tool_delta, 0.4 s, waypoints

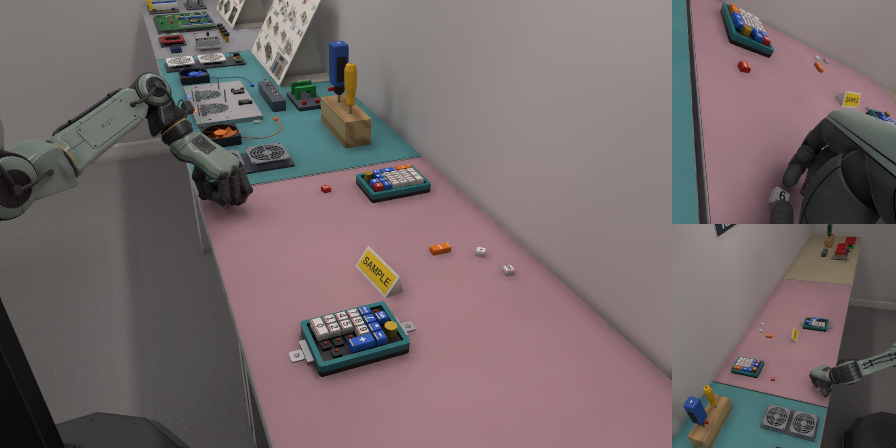R -235 596 998, 3 100 -1, 92 -3 -38, 7, tips 22 37 128, 24 75 130, 8 52 90, -14 48 80. Base. Camera 603, 0 54 84, 100 0 0

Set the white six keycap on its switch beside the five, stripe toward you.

R500500503500500500497t500502501i500496500m500500499r500500499 B500500500
